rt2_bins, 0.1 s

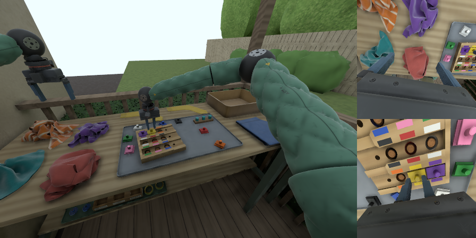R 768 59 879, 0 0 -100, -23 97 0, 27. L 739 451 1107, 0 0 -100, 0 -100 0, 110. Camera 146 -11 1314, 84 -14 -53, -16 -99 0

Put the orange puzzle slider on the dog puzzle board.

0 125 120 128 128 128 123 192 128 128 128 128 128 128 0
